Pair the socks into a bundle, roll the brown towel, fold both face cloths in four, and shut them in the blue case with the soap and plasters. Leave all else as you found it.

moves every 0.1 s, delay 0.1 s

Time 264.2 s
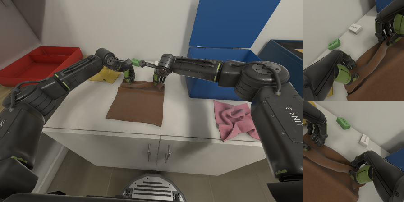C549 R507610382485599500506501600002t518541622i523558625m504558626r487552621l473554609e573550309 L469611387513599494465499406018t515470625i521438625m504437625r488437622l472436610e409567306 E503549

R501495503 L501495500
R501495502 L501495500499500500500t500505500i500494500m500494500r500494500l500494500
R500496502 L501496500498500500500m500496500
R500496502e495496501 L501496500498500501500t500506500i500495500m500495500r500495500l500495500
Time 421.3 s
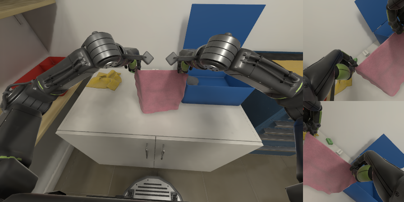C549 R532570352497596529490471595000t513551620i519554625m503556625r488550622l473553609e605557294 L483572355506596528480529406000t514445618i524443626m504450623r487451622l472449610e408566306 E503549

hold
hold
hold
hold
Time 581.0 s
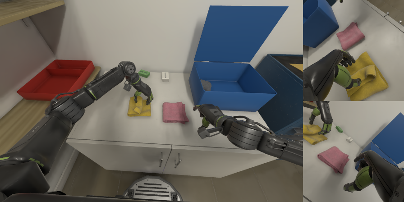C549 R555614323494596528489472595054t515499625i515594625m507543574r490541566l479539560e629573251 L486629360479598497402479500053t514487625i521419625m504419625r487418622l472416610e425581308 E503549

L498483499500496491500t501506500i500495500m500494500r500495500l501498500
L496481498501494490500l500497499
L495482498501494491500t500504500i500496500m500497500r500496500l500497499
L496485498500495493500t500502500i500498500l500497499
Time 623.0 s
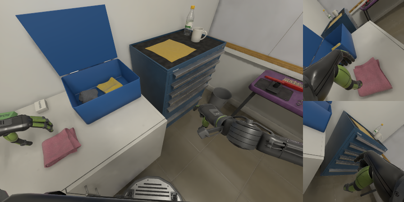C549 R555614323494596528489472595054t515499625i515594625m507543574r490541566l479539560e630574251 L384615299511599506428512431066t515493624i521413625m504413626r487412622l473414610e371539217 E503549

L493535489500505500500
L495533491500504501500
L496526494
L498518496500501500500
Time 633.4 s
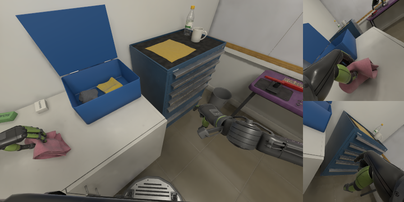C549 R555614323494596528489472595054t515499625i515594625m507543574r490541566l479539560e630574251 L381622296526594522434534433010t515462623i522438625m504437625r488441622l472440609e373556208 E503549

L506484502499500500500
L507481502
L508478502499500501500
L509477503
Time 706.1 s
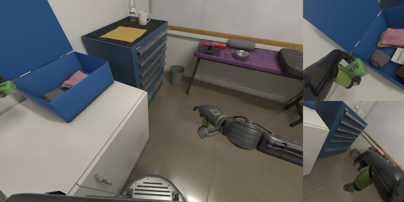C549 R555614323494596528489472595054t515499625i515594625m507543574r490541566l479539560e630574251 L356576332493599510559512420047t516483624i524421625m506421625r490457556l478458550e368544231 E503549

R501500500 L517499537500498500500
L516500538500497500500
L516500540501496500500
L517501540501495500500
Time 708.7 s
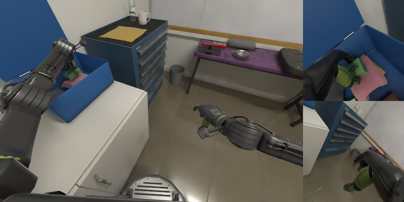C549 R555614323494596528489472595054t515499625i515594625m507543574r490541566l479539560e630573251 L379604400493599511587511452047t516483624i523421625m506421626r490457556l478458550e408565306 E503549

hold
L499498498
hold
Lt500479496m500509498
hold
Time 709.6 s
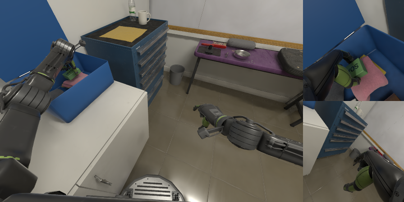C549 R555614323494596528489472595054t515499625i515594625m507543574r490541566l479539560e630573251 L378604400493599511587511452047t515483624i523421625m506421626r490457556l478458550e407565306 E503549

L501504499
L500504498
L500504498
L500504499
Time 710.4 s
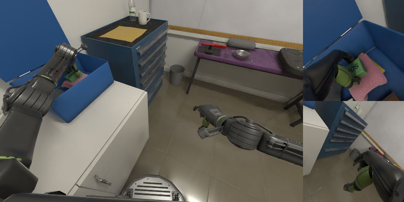C549 R555614323494596528489472595054t515499625i515594625m507543574r490541566l479539560e630573251 L379609400493599511587511452047t515483624i523421625m506421626r490457556l478458550e408567305 E503549

L501504499
L501504499
L500504499i500512498m500511497
L500504499
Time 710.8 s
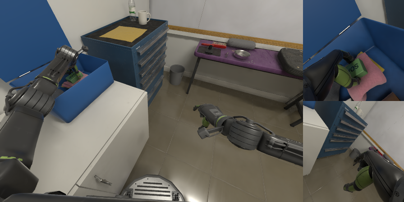C549 R555614323494596528489472595054t515499625i515594625m507543574r490541566l479539560e630573251 L379611400493599511587511452047t515483624i523421625m506421626r490457556l478458550e408568305 E503549

L501504499
L501504499
L500505499
L500505499
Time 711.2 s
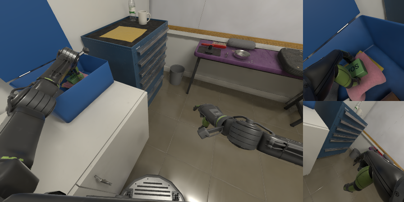C549 R555614323494596528489472595054t515499625i515594625m507543574r490541566l479539560e630573251 L379613400493599511587511452047t515483625i524422625m507421625r490457556l478458550e409569306 E503549

L500497499
hold
L499497498
hold
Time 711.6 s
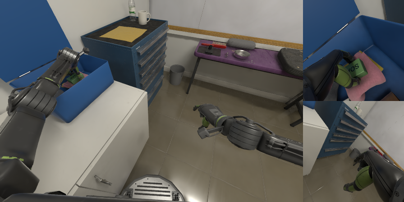C549 R555614323494596528489472595054t515499625i515594625m507543574r490541566l479539560e630573251 L379613400493599511587511452047t515483625i524422625m507421625r490457556l478458550e409569306 E503549

hold
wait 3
Lt502480496i499511499m499510498r500500501l500500501
Lt501489498i499505500m499505499r500500503l500500503
L500499499501500501500t500501500i500498500m500498500r500504506l501502506
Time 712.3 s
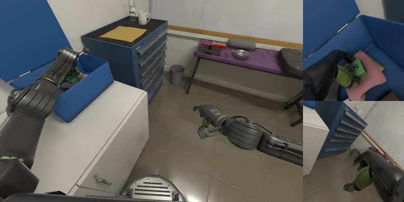C549 R555614323494596528489472595054t515499625i515594625m507543574r490541566l479539560e630573251 L379613400493599511587511452047t515483625i524421625m507421625r490457556l478458551e408569305 E503549

Lt500506500i500496500m500495500r500503508
Lt500510500i500492500m500492500
Lt500508500r500500504l500500502
Lt500509500i500494500m500495500
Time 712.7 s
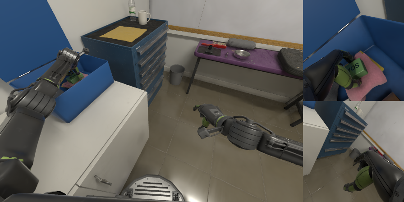C549 R555614323494596528489472595054t515499625i515594625m507543574r490541566l479539560e630573251 L378613400492599512587512453060t515490625i524415625m506415625r490460564l478460557e408570305 E503549

L501498499t500509499i500496500m500496500l500500502
L501495499t500508499
L500490498t500506499
L500481498t500503500l501501501
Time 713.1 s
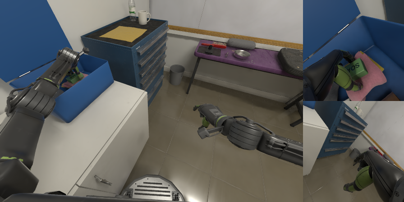C549 R555614323494596528489472595054t515499625i515594625m507543574r490541566l479539560e630573251 L379612400492599512587512452074t515499624i524410625m506410625r490460566l478460559e408570305 E503549

L501474498t500498500
L502472497500501500500t500496501
L501475494500503500500
L501477493500504500500
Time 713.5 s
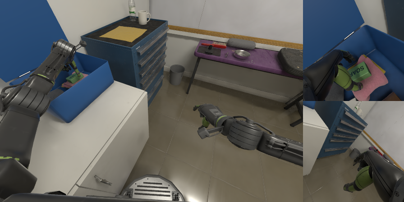C549 R555614323494596528489472595054t515499625i515594625m507543574r490541566l479539560e630573251 L379602399493599512587512451073t515498624i524410625m506410625r490460566l479461560e406567305 E503549

L501481493500505500500t500499500
L502485494500504500500
L501490495500503500500
L501494497
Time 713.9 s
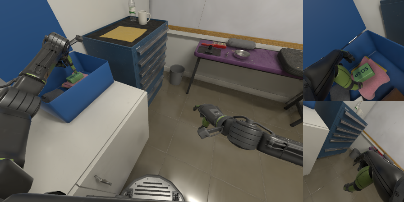C549 R555614323494596528489472595054t515499625i515594625m507543574r490541566l479539560e630573251 L380595397493599513583513446072t515497624i524410625m506410625r490460566l479461560e401565302 E503549

hold
hold
hold
L500491494501500499500t500497500i500502500m500502500
L499482489503499499500t500492500i500504500m500504500r500499498l500499498
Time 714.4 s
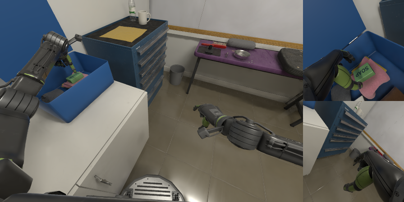C549 R555614323494596528489472595054t515499625i515594625m507543574r490541566l479539560e630573251 L380594396494599513583513445072t515497624i524410625m506410625r490460566l479461560e400565301 E503549

L498474483505499498500t500497500i500502500m500502500r500499500l500499500
L497469479506498498500t500491500i500505500m500505500r500500498l500500499
L494466475506498498500t500498500i500502500m500502500r500500501l500501501e477493480
L493466473507498497500t500493500i500504500m500504500r500500499l500500499
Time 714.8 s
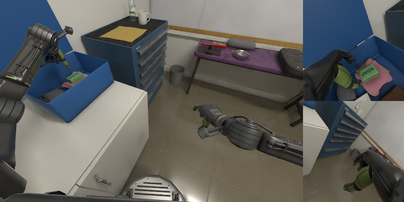C549 R555614323494596528489472595054t515499625i515594625m507543574r490541566l479539560e630573251 L379583389495598520584515448059t515489625i524415625m506415625r490460565l479460559e393565296 E503549

L490467470508497496500t500502500i500501500m500501500r500500501l500500501
L488470469508497496500t500501500
L485472467507498497500i500501500m500501500
L483473465507498497500m500501500
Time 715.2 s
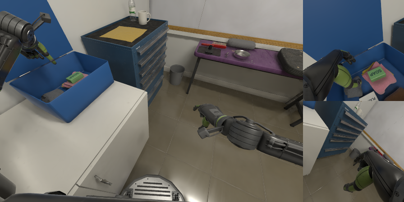C549 R555614323494596528489472595054t515499625i515594625m507543574r490541566l479539560e630573251 L374569377499595532587517453057t515488625i524417625m506416625r490460566l478461559e383563285 E503549

L480474464508497497500t500495500i500503500m500502500l501500499
L479475464508497497500t500498500i500503500m500503500l501500500
L478476464508498496500t500494500i500503500m500503500
L477476466508498496500t500499500i500502500m500503500
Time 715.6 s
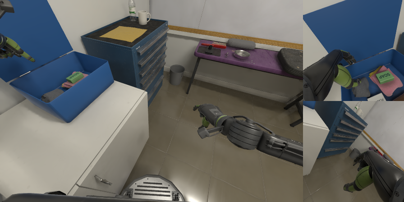C549 R555614323494596528489472595054t515499625i515594625m507543574r490541566l479539560e630573251 L366559363501590543589518459052t515486625i524420625m506419625r490460566l479461559e374560270 E503549

L477476468508497497500t500495500i500503500
L477475471509497497500t500500499m500502500
L476473474510497496500t500496500i500502500m500502500
L475471476511496495500t500501500m500500501
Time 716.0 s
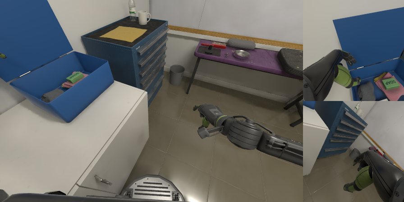C549 R555614323494596528489472595054t515499625i515594625m507543574r490541566l479539560e630573251 L356548350504584555592518465045t515482624i524423625m506422625r490460566l479461559e368553252 E503549

L471469479513496495500t500496500i500502500m500502500
L468468482514496495500t499500500i500502500m500503500e499490475
L466470487512496496500t500496499m500503499e500498489
L466475494509497497500t500501500m500501500e500501501
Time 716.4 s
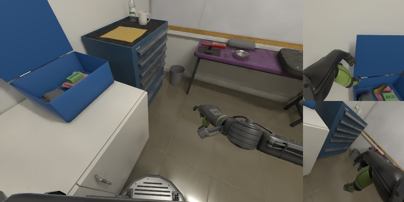C549 R555614323494596528489472595054t515499625i515594625m507543574r490541566l479539560e630574251 L343535342506571570595517474041t515480624i524424625m506424625r490460566l479461559e367546238 E503549

L470484505505498498500t500501500i500501500m500501500e501506517
L476491512
L483496515
L488497514
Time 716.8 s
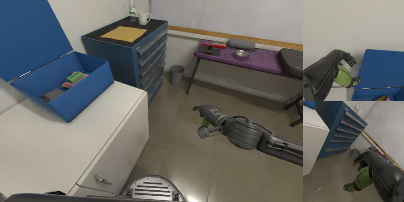C549 R555614323494596528489472595054t515499625i515594625m507543574r490541566l479539560e630574251 L330528344507567574596516477040t515481624i524425625m506425625r490460566l479461559e367549244 E503549

L495498508
hold
L501498499
L501499499501500500500
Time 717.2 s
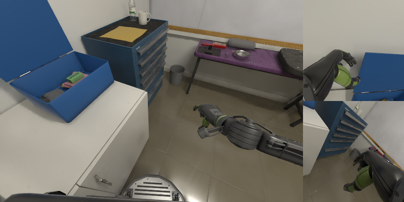C549 R555614323494596528489472595054t515499625i515594625m507543574r490541566l479539560e630573251 L328528347506567574596516478040t515481624i524426625m506426625r490460566l479461559e368551251 E503549

L501499500
hold
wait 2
L502498500
L503498500
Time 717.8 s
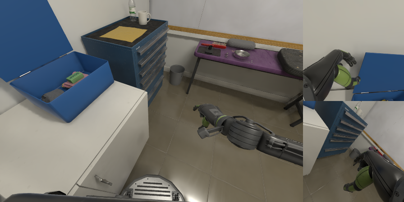C549 R555614323494596528489472595054t515499625i515594625m507543574r490541566l479539560e630573251 L327528347506566575596516478040t515481624i524426625m506426625r490460566l479461559e368551251 E503549

hold
hold
hold
L501499501
L500500503
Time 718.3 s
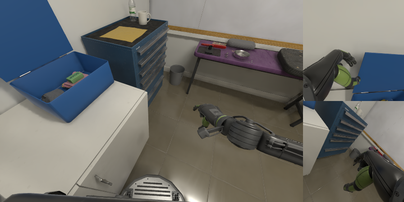C549 R555614323494596528489472595054t515499625i515594625m507543574r490541566l479539560e630573251 L328528348506566575596516478040t515481624i524426625m506426625r490460566l479461559e368551251 E503549

L500501504
L500501505
L500501505
L500501505
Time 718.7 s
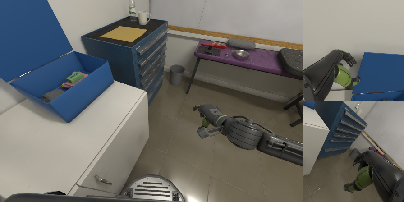C549 R555614323494596528489472595054t515499625i515594625m507543574r490541566l479539560e630573251 L327529349506566575596516478040t515481624i524426625m506426625r490460566l479461559e368552253 E503549

L500501504
L500501505
L500502505
L501502505
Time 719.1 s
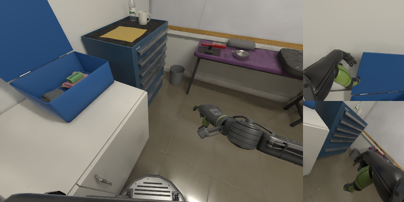C549 R555614323494596528489472595054t515499625i515594625m507543574r490541566l479539560e630573251 L327530352506566575596516478040t515481624i524426625m506426625r490460566l479461559e369552255 E503549

L501502504
L502502504
L502502504
L502502504
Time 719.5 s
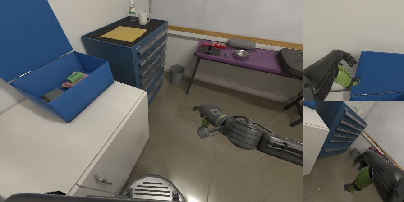C549 R555614323494596528489472595054t515499625i515594625m507543574r490541566l479539560e630573251 L327532354506566575596516478040t515481624i524426625m506426625r490460566l479461559e369553256 E503549

L502502504
L502502504
L502502504
L502502504
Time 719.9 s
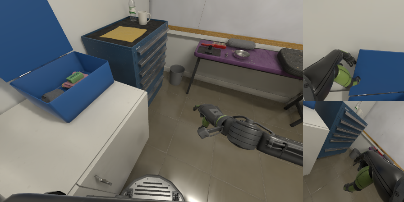C549 R555614323494596528489472595054t515499625i515594625m507543574r490541566l479539560e630573251 L327533356506566575596516478040t515481624i524426625m506426625r490460566l479461559e369553258 E503549

L502502503
L502502503
L502502504
L502502504t500498500i500501500m500501500
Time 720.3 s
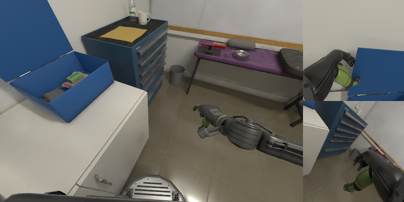C549 R555614323494596528489472595054t515499625i515594625m507543574r490541566l479539560e630573251 L327535357506566575596516478040t515481624i524426625m506426625r490460566l479461559e370554258 E503549

L503503504t501494499i500504499m500503499r500500498l500500499
L503503504t500499500i500501500m500501500r500500501l500500501
L503502503r500500501l500500501
L502502503t500503501l500500501
